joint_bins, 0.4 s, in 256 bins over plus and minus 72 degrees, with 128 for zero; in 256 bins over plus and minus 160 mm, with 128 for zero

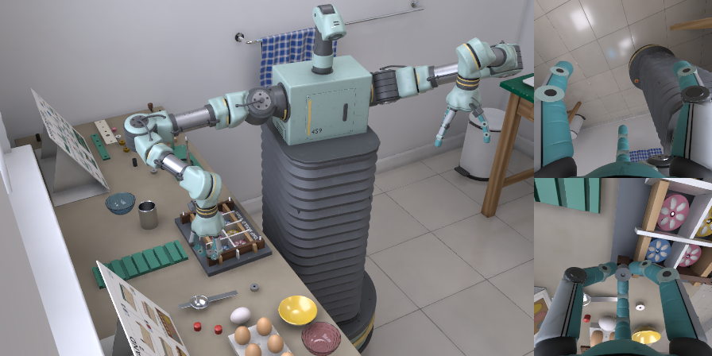R joints 44 89 -58 124 -127 95 107, 315 -448 63, 0 0 -100, 18 98 0, 19, tips 0 -18 146, 16 9 146, -14 8 146. L joints 125 58 -89 118 -111 138 -58, 357 289 355, 0 0 -100, 34 -94 0, 142, tips 0 82 147, 71 -41 147, -71 -41 147. Torso joints 325. Base. Camera 1590 -662 1200, -79 24 -56, 30 95 -1

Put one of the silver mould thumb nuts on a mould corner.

125 128 131 128 127 128 205 8 128 128 128 128 128 128 128 128 128 128 128 128 128 128 128 128 255 128 128 128 128 128 128 128 128 128 128 128 128 128
